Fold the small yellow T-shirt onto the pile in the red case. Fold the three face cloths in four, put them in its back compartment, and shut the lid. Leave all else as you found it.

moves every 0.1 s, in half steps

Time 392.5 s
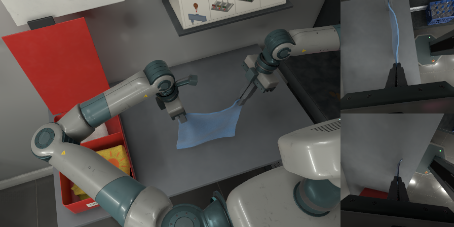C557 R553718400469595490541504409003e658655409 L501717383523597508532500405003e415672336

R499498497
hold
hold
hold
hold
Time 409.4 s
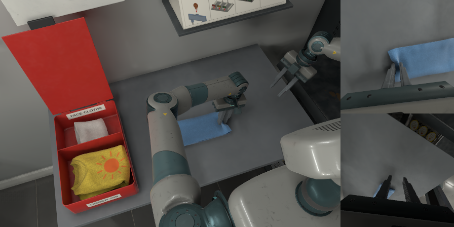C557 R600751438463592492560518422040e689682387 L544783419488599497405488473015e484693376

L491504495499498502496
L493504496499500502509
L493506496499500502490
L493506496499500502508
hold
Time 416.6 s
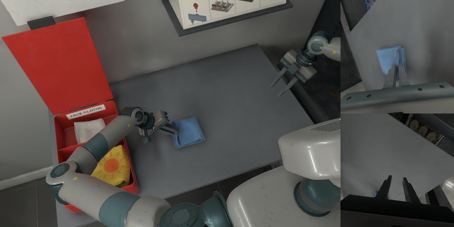C557 R600751438463593492560518422040e689682387 L494778405559579517424562479009e415703320

hold
L503498499
hold
hold
L499496497500500500510
L499494497500500500513
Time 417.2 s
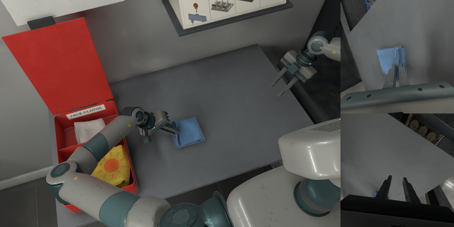C557 R600750438463593492560518422040e689682387 L494778405559579517424562479009e415703321

L497492497
hold
L499494497
hold
hold
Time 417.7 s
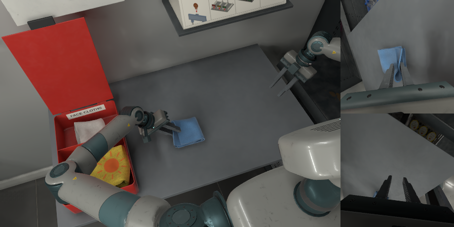C557 R600750438463593492560518422040e689682387 L494777405559579517424562479022e415702320

hold
L491498495
L481496492500500500503
L470492489
L462488486
L455484484
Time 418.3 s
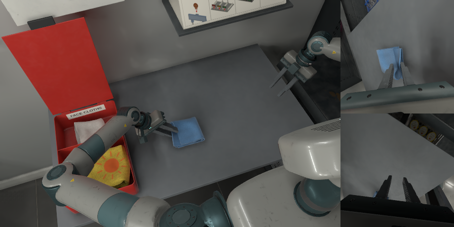C557 R600751438463593492560518422040e689682387 L490776403559579517424562478025e413701318

L455480482500500500506
L465476485499500502500
L476472490500500508507
L490464497498498514500
L500458500494498521506
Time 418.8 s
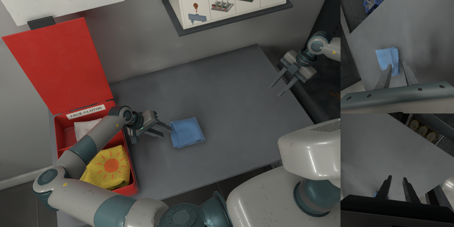C557 R600750437463593492560518422040e689682387 L483771401556581517422559478038e410697314

L508454500493498523500e502454540
L512456502492498525508
L514466502494498525500
L518478503492498525508
L522490505492498525500
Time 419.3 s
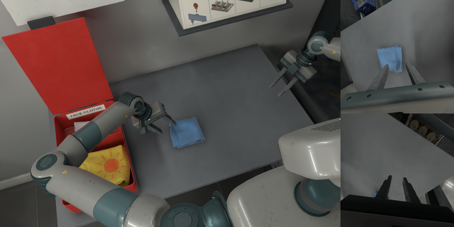C557 R600751438463593492560518422040e689682387 L485764402541590513414543474060e411688323

L525496506492500525508
L529502507492500525500
L533504508492500525504
L532504506494500521500
L525504506495500515500
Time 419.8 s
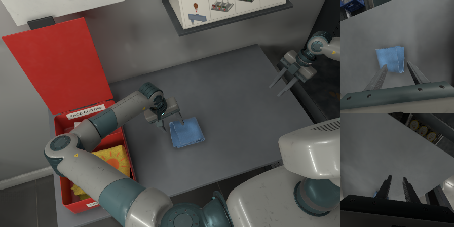C557 R600751438463593492561518422040e689682387 L491764404524597508408525471072e418686336

L514502502497500510500
hold
hold
hold
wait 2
L503506499
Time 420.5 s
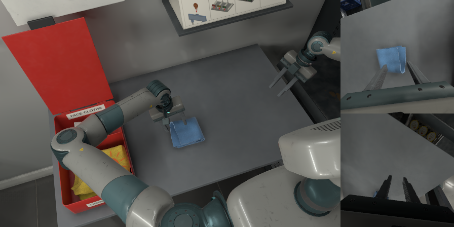C557 R600751438463593492560518422040e689682387 L493765404520598507407521471072e421686340

L505514497500502500505
L507526498499502502500
L509532499499502504506
L506536500499502504500
L506536500
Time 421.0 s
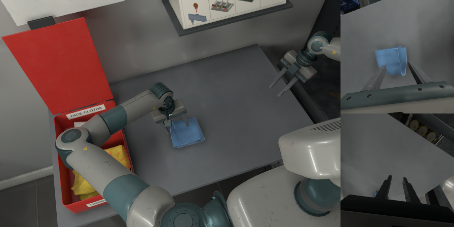C557 R600751438463593492560518422040e689682387 L494769404518598506406519472080e423688341

L504536499501502503500
L503536499
L501538498501500503500
L499538497
L499532497
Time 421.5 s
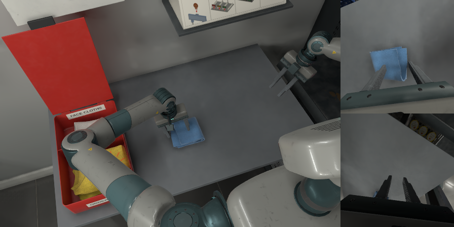C557 R600751438463593492560518422040e689682387 L495778405517598506405518473080e425693342

L501522498500500500500
L501512498
hold
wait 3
L501500498
L501502498
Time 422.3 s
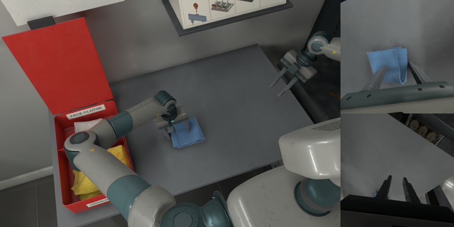C557 R600751438463593492560518422040e689682387 L495782405517598506405518473080e426694342

L501504498
hold
L499502497
L501504498
hold
hold
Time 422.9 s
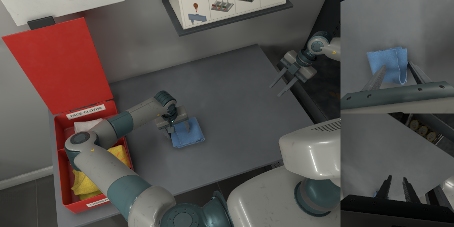C557 R600750438463593492560518422040e689682387 L495782405516598505405517473080e426695342

hold
hold
hold
L499504497500500500494
L497504497501500498500
L495502496501500496490
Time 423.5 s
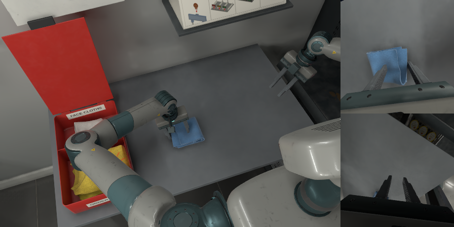C557 R600751438463593492560518422040e689682387 L496782405516599505405517473074e427695342

L491504495501500496490
L487504494501500496494
L485504493502500494500
L485504493502500494494
L483506493502500494500
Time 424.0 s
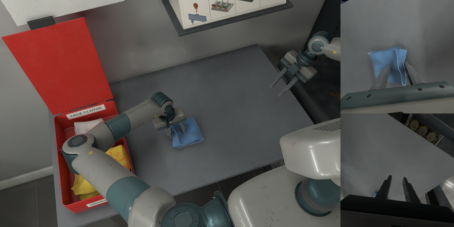C557 R600751438463592492560518422040e689682387 L495782404521598506406522473052e424695339

L483506493502500494495
L487508494502500494500
L493508496502500494494
L497508497502500494500
L503506499502500494494
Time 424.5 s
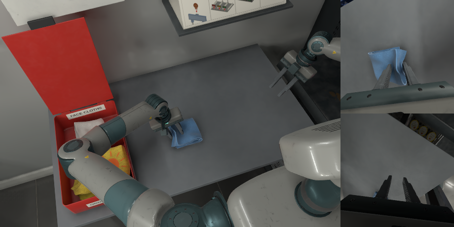C557 R600750437463593492560518422040e689682387 L493782404526596508407527474041e422696336

L504504499504500493500
L508502500505500491494
L510502501505500489500
L508500500503500490495
L508500500502500492500
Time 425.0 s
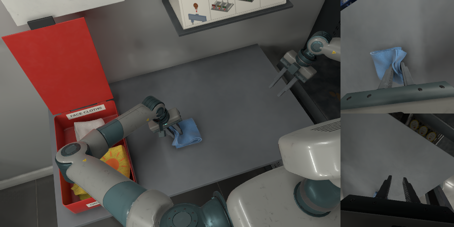C557 R600751437463593492561518422040e689682387 L494782404531594510409533475026e421697334

L506500500
L506500500
hold
hold
hold
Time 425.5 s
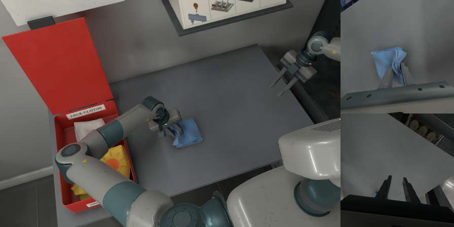C557 R600750438463593492560518422040e689682387 L495782405533594510410534475025e421697334

L503502499501498498490
L503502499501498498490
L499502497500500500490
L499502497500500500490
L496504499500500500492
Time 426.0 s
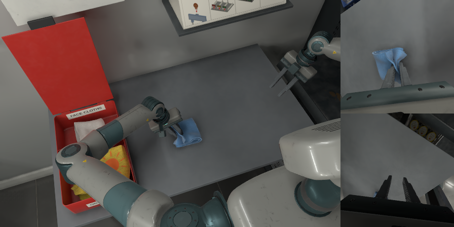C557 R600750437463593492560518422040e689682387 L496782405534593511410536475012e421698333

L496504499500498500492
L496502499499498502494
L496502499499500502494
L496504499501500503495
hold
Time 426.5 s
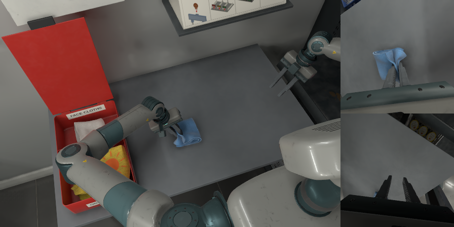C557 R600751438463593492560518422040e689682387 L496782405534593511410536475011e421698333

hold
hold
L501488498
L500474500499498504500
L504454501
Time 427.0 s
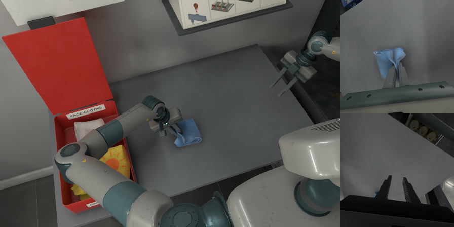C557 R600751438463593492560518422040e689682387 L496779405533594511410535474010e421697333

L510440503499498504500
L513430504499498504500
L515426507498498506500
L514426509496498505500
L514426509496498505500
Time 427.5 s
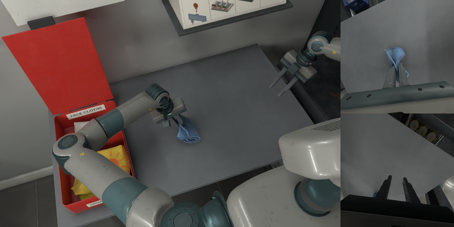C557 R600750438463593492560518422040e689682387 L499765407530595510409531473010e421690338

L510426507496498505500
L506426506
L503426505
L499426504
L497426503497500501500
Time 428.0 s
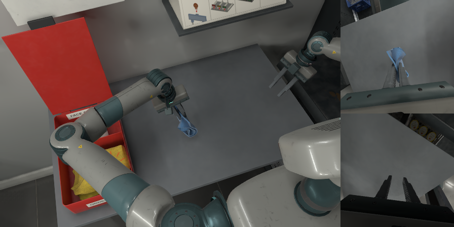C557 R600751438463593492560518422040e689682387 L500749408528596509409529472010e421682342

L494424505
L494426505499498502500
L492426506500498500500e498456508
L490426505
L489424507
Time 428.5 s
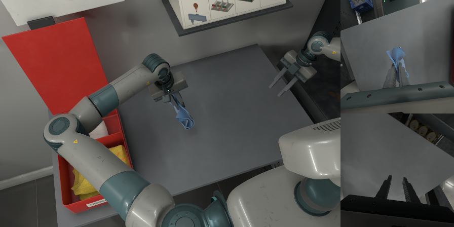C557 R600751438463593492560518422040e689682387 L499734410527596509409529471010e421673343

L489424507
L489428507500498500500
L489438507
L491454503
L494472500
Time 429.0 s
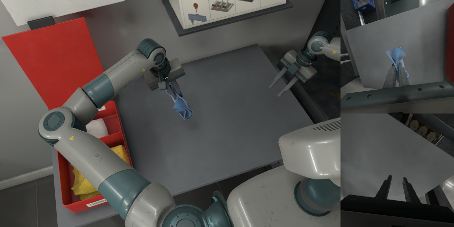C557 R600751438463593492560518422040e689682387 L497721412527596509409529470010e420666344

hold
hold
hold
hold
hold
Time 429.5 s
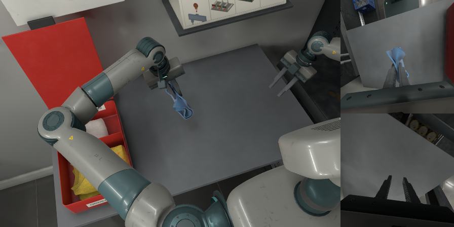C557 R600751438463593492560518422040e689682387 L497720412527596509409529470010e420665344

hold
L498498499
hold
hold
hold
hold
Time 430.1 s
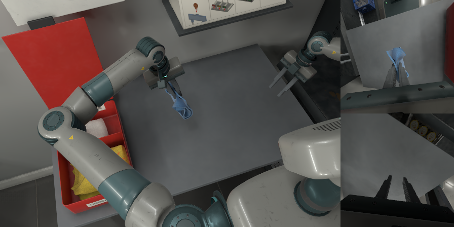C557 R600751438463593492560518422040e689682387 L496720412527596509409529470010e420665344

hold
hold
B499502500
B498509500
L497498495 B496519500
L494498494500498500500 B493529501
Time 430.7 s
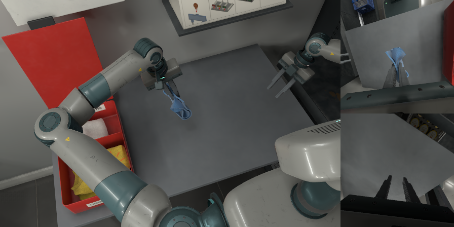C557 R596751435462592492560518422040e686682385 L493720410527596509409528470010e417665342

B490539501
B488548502
B487555501
B485560502
B484564502
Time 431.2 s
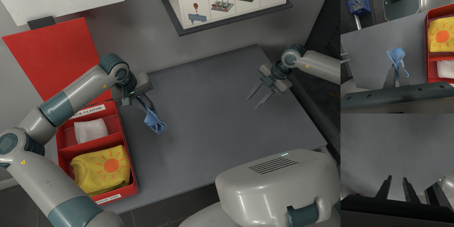C557 R571751421463592492561518423040e663682372 L467720394527596509409528469010e394665328

B483567502
B483569502
B483569502
B484567502
B485564501
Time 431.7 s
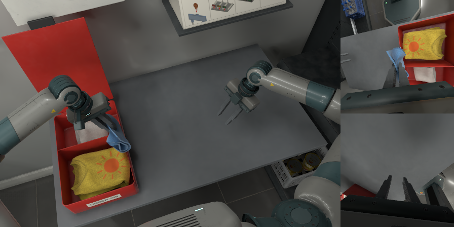C557 R538750402463593492561518423040e631682354 L435720375527596510410529469010e363665308

B486559501
B487552502
B489545502
B491536501
B493527500
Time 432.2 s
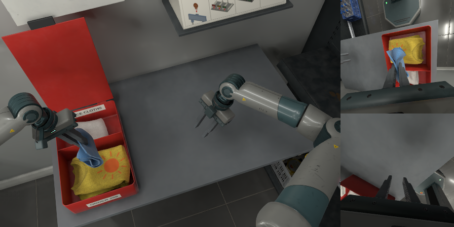C557 R516750389463593492562518423040e608682341 L413720362527596510410529468010e340665293

B496516501
hold
hold
hold
hold
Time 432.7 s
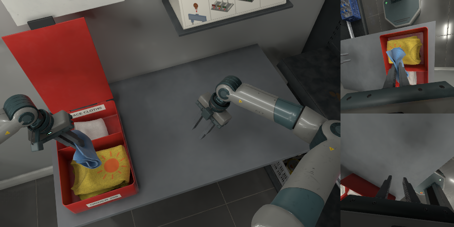C557 R515751388463592491562518423040e604682339 L412720361527596510410528468010e336665291

hold
hold
hold
hold
hold
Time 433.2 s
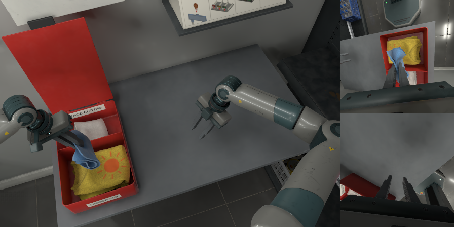C557 R514751388463593492562518424040e604682339 L411720360527596510410529468010e336665291

hold
hold
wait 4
R499496497e497508503 Le503506503
Re496512505 L499496497e503508503
Re496516505 Le503512505
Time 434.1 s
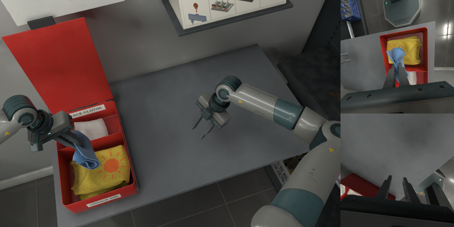C557 R514750388463593492562518424040e605682339 L411720360527596510410529468010e336665291

Re498518506 Le503514505
Re498522506 Le504516506
Re498526506 Le504518506
Re496528505 Le504518506
Re496530505 Le504522506
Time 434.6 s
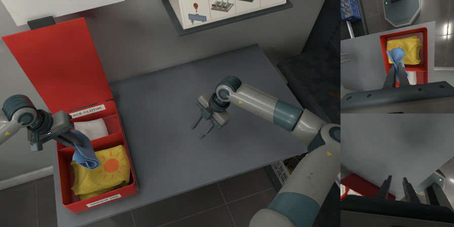C557 R514750388463593492562518423040e605687339 L411720360527596510410529468010e337668291

Re496532505 Le504522506
Re496532507 Le506524506
Re496532507 Le506524506
R501496498e496532507 Le506524506
Re496532507 Le506522506
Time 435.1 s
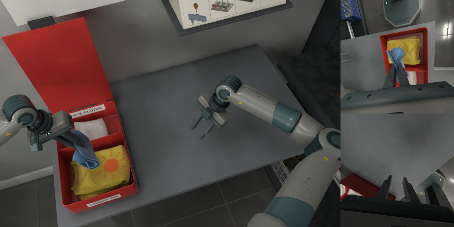C557 R514750388463593492562518423040e605693339 L411720360527596510410529468010e337673292

Re496532507 Le506522506
Re493532508 Le508522507
Re493532508 Le508522507
Re493532508 Le508522507
R499498497e493530508 Le509522505
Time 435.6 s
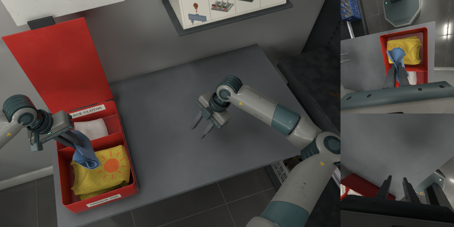C557 R515750388463593492562518423040e605700340 L411720360527596510410529468010e338678293

Re492534510 Le509522505
Re491536510 Le509526505
R499498497e491534510 Le509524505
Re491532510 Le511524506
Re491534510 L499500497e511524506
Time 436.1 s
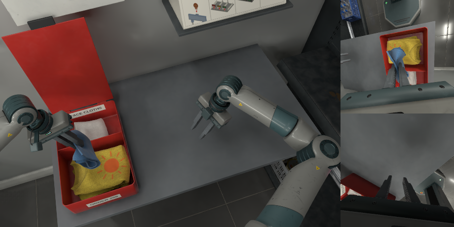C557 R514750388463593492562518423040e604706341 L411720360527596510410529468010e340682293

Re491532510 Le511522506
Re491526510 Le509518505
R499498497e491520508 Le507514504
Re494516506 Le507512504
R499500497
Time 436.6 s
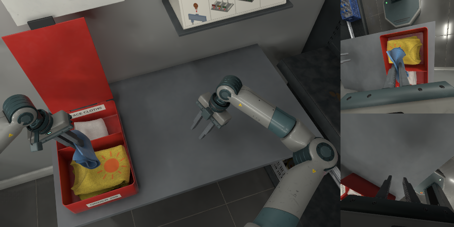C557 R514750388463592492562518424040e603711342 L411720360527596510410529468010e341686294

hold
L499500497
hold
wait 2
L499500510
L499498523
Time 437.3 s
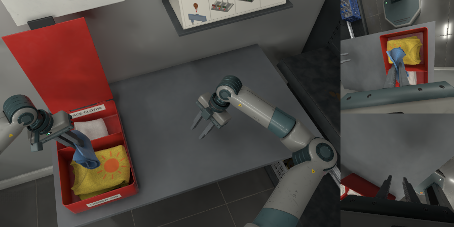C557 R514750388463593492562518424040e603712343 L411720361527596510410529468010e342686294

L499500542
L501500555501500498500
L501502561
L500502563
L498502563503500499500
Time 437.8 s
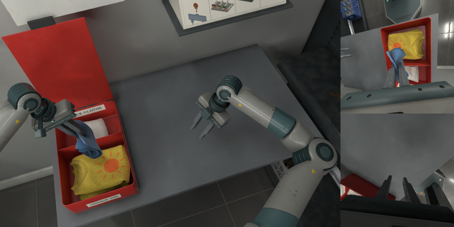C557 R514751388463593492562518423040e603712343 L411720372528596509410529468010e348686300

L497504560
L495504559
L495506559501500498500
L495506559
L495508559503500499500
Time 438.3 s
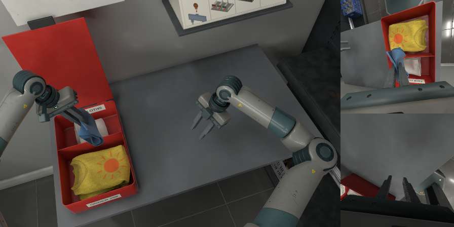C557 R514750388463593492562518423040e603712343 L411722386529595509410531469010e356687308

L495512561503500499500
L493516565503500497500
L491524565
L490530562503500497500
L492534550
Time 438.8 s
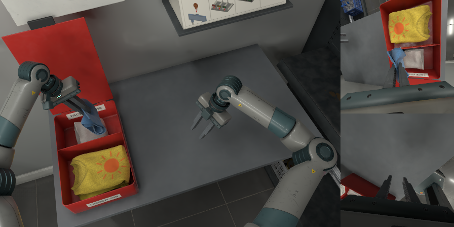C557 R514751388463593492562518423040e603712343 L410725399531595509410532470010e367688315

L492538537503500497500
L495542522
L494548511
L497556503503500497500
L496560499
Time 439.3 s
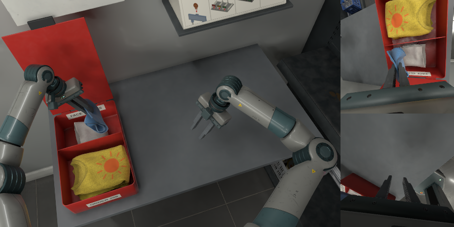C557 R514750388463593492562518424040e603712343 L409736406532594510411534471010e370693317

L497554497
L499542497501500496500
L499524497
hold
hold
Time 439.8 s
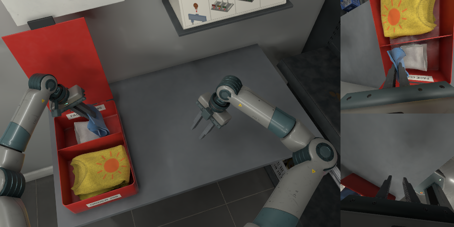C557 R514751388463592492562518423040e603712342 L408744406534593511411536471010e367699317

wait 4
L499496496
hold
hold
hold
L497504497
L495512496
L491520495501500498500
